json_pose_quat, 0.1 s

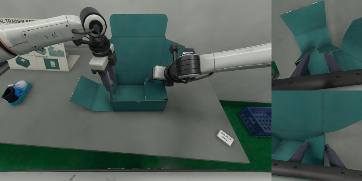R 534 -109 82, 58 15 -80, 1 -98 -18, 66. L 481 118 113, 2 -1 -100, 99 -15 2, 56. Base. Head 0 52. Camera 142 -1 484, 62 0 -78, 0 -100 0
{"right": {"position": [0.534, -0.109, 0.082], "rotation": [0.088, -0.949, 0.024, -0.303], "gripper": 0.066}, "left": {"position": [0.481, 0.118, 0.113], "rotation": [0.009, 0.757, 0.653, 0.006], "gripper": 0.056}, "base": [0.000, 0.000, 0.000], "head": [0.001, 0.901]}

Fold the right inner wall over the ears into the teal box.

{"right": {"position": [0.535, -0.112, 0.067], "rotation": [0.038, -0.954, 0.004, -0.299], "gripper": 0.056}, "left": {"position": [0.484, 0.120, 0.100], "rotation": [0.000, 0.756, 0.655, 0.000], "gripper": 0.057}}
